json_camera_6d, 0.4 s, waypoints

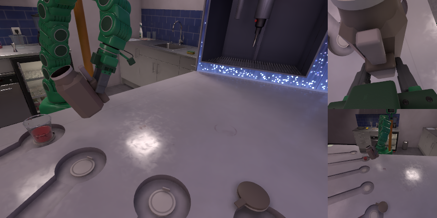R -244 -82 627, -38 89 23, -57 -43 70, 52. Camera 1370, 4 -87 -49
{"arm": {"position": [-0.244, -0.082, 0.627], "rotation": [-0.722, -0.139, -0.677, -0.574, -0.425, 0.700], "gripper": 0.052}}

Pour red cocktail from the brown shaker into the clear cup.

{"arm": {"position": [-0.294, -0.106, 0.610], "rotation": [-0.846, 0.064, -0.529, -0.499, -0.445, 0.744], "gripper": 0.042}}
